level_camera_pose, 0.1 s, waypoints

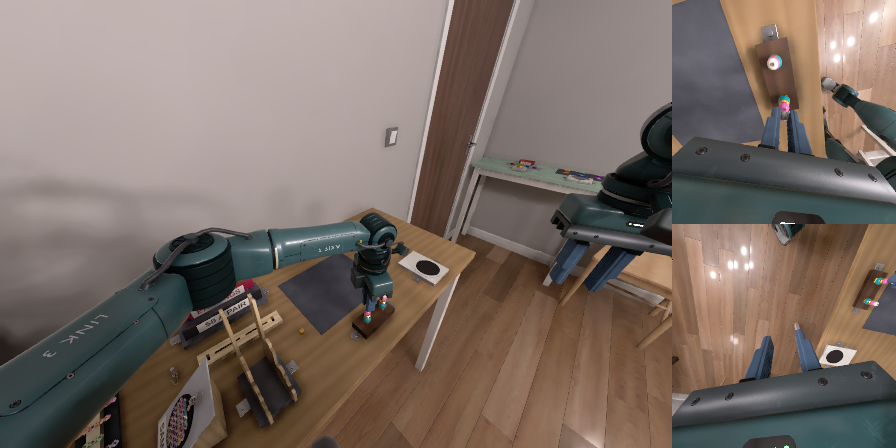R 360 242 245, 0 100 1, -92 -1 38, 31. L 79 448 368, 0 100 0, 29 0 -96, 11. Base. Camera 542, 0 52 86, 100 0 0
R590561311500600501408499538031 L520612342500600500529500404011 B500500500

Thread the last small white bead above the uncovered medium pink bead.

R590561311500600501408499538032 L520613342499600501528501404009
